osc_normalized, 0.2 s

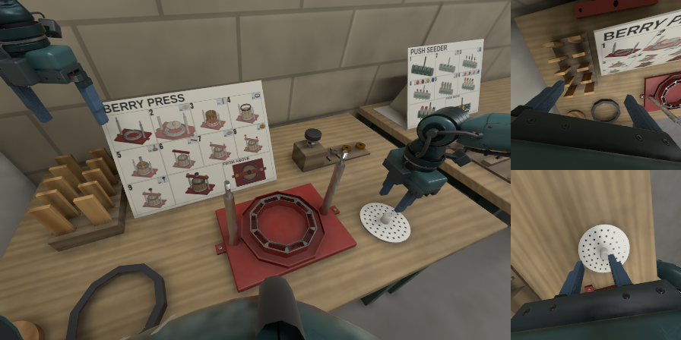R 478 -308 76, 0 0 -100, -95 -32 0, 45. L 461 397 283, 0 0 -100, 0 -100 0, 110. Base. Head 5 43. Camera 112 7 492, 73 6 -68, 8 -100 0

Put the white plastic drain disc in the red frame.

[0.000, -0.001, -0.003, 0.001, 0.004, -0.009, 0.19, 0.000, 0.000, 0.000, 0.000, 0.000, 0.000, -1.00, 0.000, 0.000, 0.000, 0.000, 0.000]
